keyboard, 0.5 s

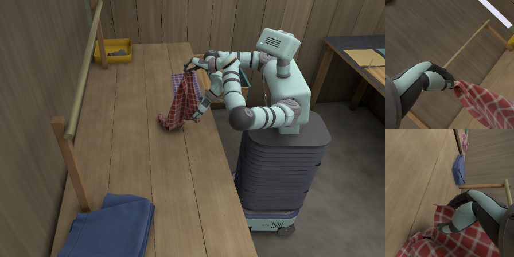R 46 946 1184, -50 84 22, -41 0 -91, 40, tips 13 11 105, 17 63 105, 3 65 105. L 2 702 1194, -59 80 14, 77 61 -18, 0, tips 14 -44 103, 19 -52 105, 6 -44 104. Base. Camera 1893, 2 66 75, 100 -4 0

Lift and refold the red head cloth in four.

R> x16 thumb 0 7 0 index 1 -6 0 middle 0 -8 0
